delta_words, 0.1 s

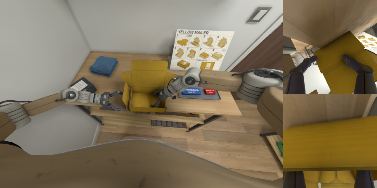R 82 582 322, -48 87 10, -20 0 -98, 68, tips 0 -42 146, 0 42 146. L -112 554 293, 92 38 8, 13 -48 87, 68, tips 0 43 146, 0 -42 147. Base. Head 5 57. Camera 600, 0 84 54, 100 0 0

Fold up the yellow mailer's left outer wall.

R right 1 down 8 near 1 tipright 1 open 5t500496500i500501501 L right 15 up 8 away 12 tipaway 12 cw 1 tipright 5 open 2t500502500i500500500 B500500500
